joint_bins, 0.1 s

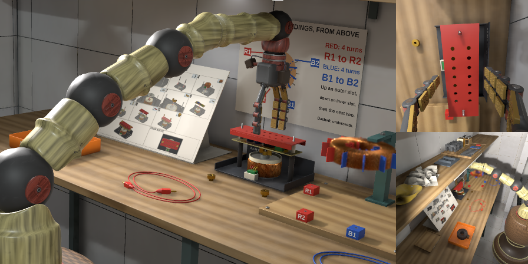R joints 3 52 6 31 0 91 89, 836 -34 148, -1 0 -100, 100 -3 -1, 90. Torso joints 30. Base. Camera -681 -995 585, 76 60 -25, 63 -77 6

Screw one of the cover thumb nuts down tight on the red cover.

128 130 125 125 128 131 128 175 128 128 128 128
